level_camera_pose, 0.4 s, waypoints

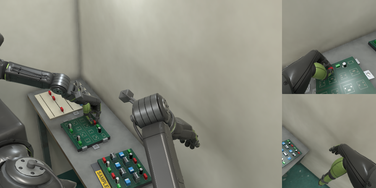R 112 631 616, 0 100 0, 74 0 68, 96, tips 15 -12 123, 21 106 124, 4 106 125, -13 107 122, -28 104 102. L -141 908 1038, 16 97 -21, -78 -1 -63, 0, tips 15 -38 124, 16 -54 125, 7 -45 63, -10 -43 56, -22 -42 51. Base. Camera 940, 3 59 81, 100 -6 0
R528658404500600500574500568096t500500500i500500500m500500500r500500500l500500500 L465727509516597479422499437000t500500500i500500500m500500500r500500500l500500500 B500500500

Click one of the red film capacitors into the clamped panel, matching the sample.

L465726510t500495498i501504499r500500501l500501500
